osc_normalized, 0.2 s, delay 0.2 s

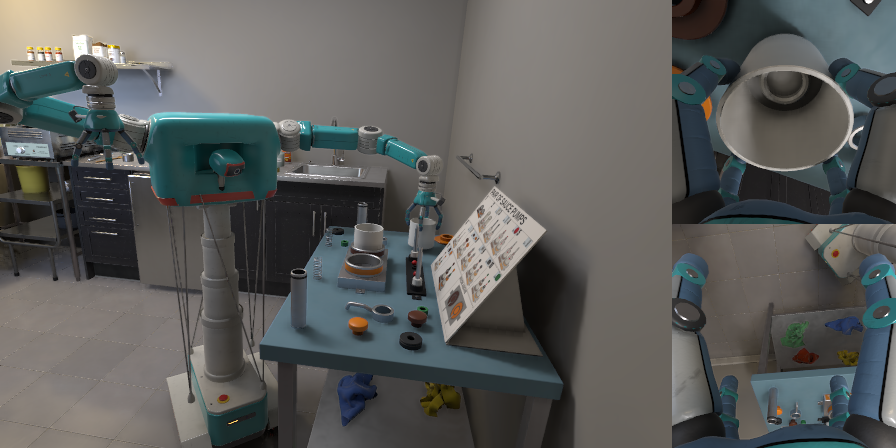R 328 -332 339, 0 0 -100, 0 100 0, 126, tips 0 -73 123, 72 0 123, 0 72 123, -72 0 123. L 455 628 95, 0 0 -100, 61 -79 0, 86, tips 0 50 123, 49 0 123, 0 -50 123, -51 0 123. Base. Camera 1466 -328 500, -83 48 -29, 49 87 4

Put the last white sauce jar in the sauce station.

[0.000, 0.000, 0.000, 0.000, 0.000, 0.000, -1.00, 0.000, 0.000, 0.000, 0.000, 0.000, 0.000, 0.000, 0.000, 0.000, 0.000, 0.000, 0.000, 0.048, -0.138, 0.254, 0.000, 0.000, 0.000, -0.13, 0.000, 0.000, 0.000, 0.000, 0.000, 0.000, 0.000, 0.000, 0.000, 0.000, 0.000, 0.000, 0.000, 0.000, 0.000]
